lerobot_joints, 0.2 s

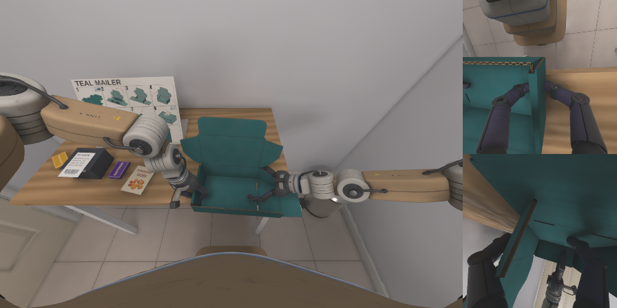R joints 64 45 -114 104 3 -3 -48, 377 -86 890, 31 78 -54, -95 21 -25, 92, tips 0 -55 146, 0 54 146. L joints 92 21 -114 112 -57 -7 85, 316 125 900, -1 -17 -99, 5 98 -17, 12, tips 0 13 145, 0 -15 146. Torso joints 572. Base. Head 0 52. Camera 91 -1 1435, 62 0 -79, 0 -100 0
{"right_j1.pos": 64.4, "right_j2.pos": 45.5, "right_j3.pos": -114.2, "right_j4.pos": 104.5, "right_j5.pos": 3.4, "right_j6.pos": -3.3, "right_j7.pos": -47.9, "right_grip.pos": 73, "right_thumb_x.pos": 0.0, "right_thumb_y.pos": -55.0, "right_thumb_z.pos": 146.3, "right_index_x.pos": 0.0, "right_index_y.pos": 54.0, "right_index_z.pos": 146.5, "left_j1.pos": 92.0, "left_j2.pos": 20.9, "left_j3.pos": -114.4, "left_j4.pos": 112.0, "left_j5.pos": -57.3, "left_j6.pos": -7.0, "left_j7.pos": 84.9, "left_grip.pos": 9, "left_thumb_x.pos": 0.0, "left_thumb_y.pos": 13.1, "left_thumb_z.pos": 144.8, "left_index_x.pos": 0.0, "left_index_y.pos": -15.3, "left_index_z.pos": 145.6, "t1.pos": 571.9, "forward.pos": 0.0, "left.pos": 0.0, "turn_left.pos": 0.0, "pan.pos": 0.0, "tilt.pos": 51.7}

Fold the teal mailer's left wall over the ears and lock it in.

{"right_j1.pos": 63.1, "right_j2.pos": 44.8, "right_j3.pos": -114.8, "right_j4.pos": 103.7, "right_j5.pos": 4.8, "right_j6.pos": -5.7, "right_j7.pos": -51.2, "right_grip.pos": 74, "right_thumb_x.pos": 0.0, "right_thumb_y.pos": -54.7, "right_thumb_z.pos": 146.4, "right_index_x.pos": 0.0, "right_index_y.pos": 57.1, "right_index_z.pos": 147.2, "left_j1.pos": 92.3, "left_j2.pos": 21.1, "left_j3.pos": -114.2, "left_j4.pos": 112.3, "left_j5.pos": -57.4, "left_j6.pos": -6.7, "left_j7.pos": 85.0, "left_grip.pos": 0, "left_thumb_x.pos": 0.0, "left_thumb_y.pos": -7.9, "left_thumb_z.pos": 133.8, "left_index_x.pos": 0.0, "left_index_y.pos": 15.7, "left_index_z.pos": 129.6, "t1.pos": 571.4, "forward.pos": 0.1, "left.pos": -0.1, "turn_left.pos": 0.0, "pan.pos": 0.0, "tilt.pos": 51.6}
